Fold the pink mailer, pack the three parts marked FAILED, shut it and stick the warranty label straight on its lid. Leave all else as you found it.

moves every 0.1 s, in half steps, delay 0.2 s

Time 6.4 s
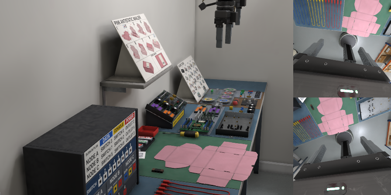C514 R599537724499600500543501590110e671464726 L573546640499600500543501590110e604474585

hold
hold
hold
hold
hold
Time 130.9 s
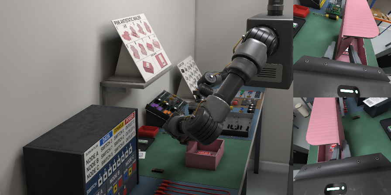C514 R559657728473557422405500532007e629607815 L550660696531547582593500464044e548606583

R500500500 L480460414498496499521
L487480425488472489500
L502508444477444477527
L515526456469428471500
L517530460467424470521
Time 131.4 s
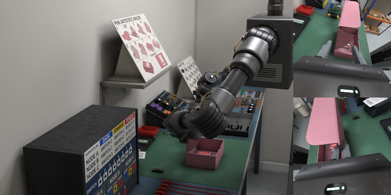C514 R559657728473557422405500532007e629607816 L547652680527549583596498471065e551595568

L514532468467424470500e539502479
L515536474466424472500
L515540484466424472500
L519544492466424472500
L517544500469430474500
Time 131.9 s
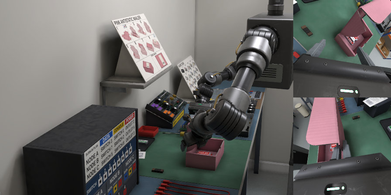C514 R559657728473557422405500532007e629607815 L550660670491569571590475536100e563594560

L516542505471436475500
L512536507476446479500
L508528506482458484500
L506522505484470488500
L503516500489480492500
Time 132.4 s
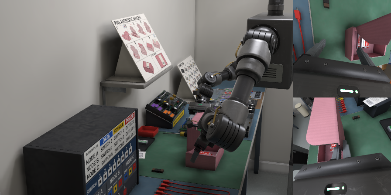C514 R559657728473557422405499532007e629607815 L555670670475588540548475584100e563609573

hold
hold
hold
hold
hold
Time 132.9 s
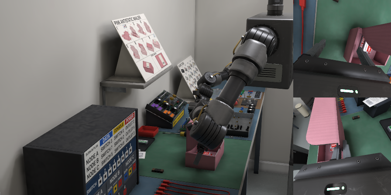C514 R559657728473557422405500532007e629607815 L555673671474592530533479592100e553611586

L497502500
L491512498500502500500
L485522496500504500500
L486528495
R500500500500500500513 L491522498
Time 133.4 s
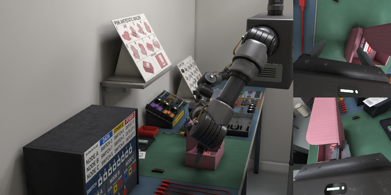C514 R559657728473557422405500532007e629607815 L555673671475592530533479592100e553611585

R503500500 L498514499
R504500498500500500527
R510494500 L497512498496500502500
R516488505501500498523
R524480521
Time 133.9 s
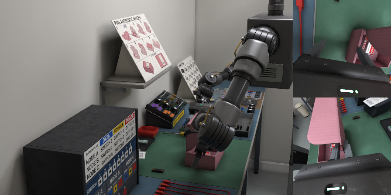C514 R560657728473557422405499532021e629607816 L553677670476592532535477591100e558611580

R530472543
R532462567
R528458582500500500475
R495468569502498497500
R457482543508498493464
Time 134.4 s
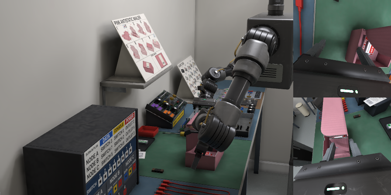C514 R566652735473558423405500533044e636602822 L553677670476591533535477591100e559611580

R432496496511496488500 L498510496494500501500
R430506457515494486478
R438514420516494485500
R444516398518494486500
R455516388518494486500
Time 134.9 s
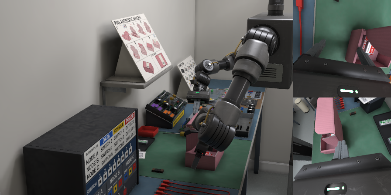C514 R558648742479564426405504530000e625596823 L553677670476591532535477591100e558611580

R466514389518494486500e389498411
R499504419513498492500
R534494455507502500500
R559494479504508508500 L498510499
R563506483503512512500
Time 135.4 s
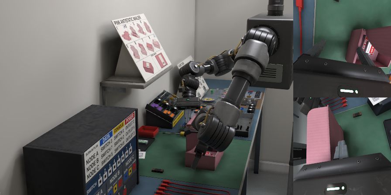C514 R548651717490575435404510527000e599598804 L553677670476591533535477591100e558611580

R554524481505512514500
R542540484505512514500
R524552491503510512500
R510558497504510511500
R498552503504508508500
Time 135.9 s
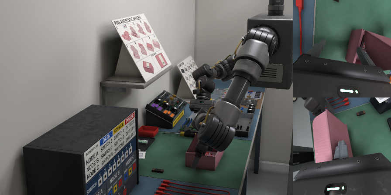C514 R561654711477576440406500535000e609606805 L553677670476591532535477591100e558611580

R491542506504506505500
R491528506
hold
hold
hold
